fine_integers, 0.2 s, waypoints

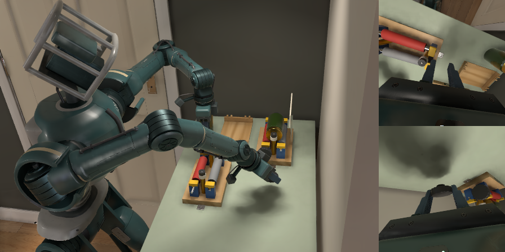R 562 173 63, 44 45 -77, -72 69 -1, 46. L 326 299 138, 0 0 -100, -11 99 0, 30. Base. Camera 635 -919 957, -25 81 -53, 97 23 -9
56236,17331,6283,-9820,22824,3399,4636,32646,29893,13805,1735,-31338,-28,2999,0,0,0

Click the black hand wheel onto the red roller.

54224,15730,8074,-7594,24863,2117,3663,32653,29888,13831,1731,-31344,-36,2999,-8,6,4
